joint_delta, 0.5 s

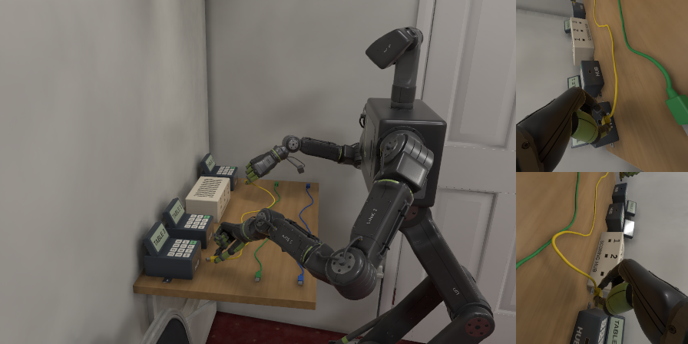R joints -4 45 5 109 60 -49 -74, 491 -369 75, 64 -30 -70, 42 91 -1, 4, tips 15 33 124, 16 59 125, 7 45 63, -10 43 56, -22 42 51. L joints 33 47 -56 111 22 -43 -20, 521 157 52, 67 23 -71, -33 94 0, 4, tips 15 -33 124, 17 -58 125, 6 -45 64, -10 -42 56, -22 -42 51. Torso joints 435. Base. Camera 297 1283 757, 9 -93 -36, -99 -10 1

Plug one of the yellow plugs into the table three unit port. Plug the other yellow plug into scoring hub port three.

R594516402391731463218496t501514496i502486495m500500500r500500500l500500500 L686588295423929707126496t503484495i502515494m500500500r500500500l501501500 B500500500
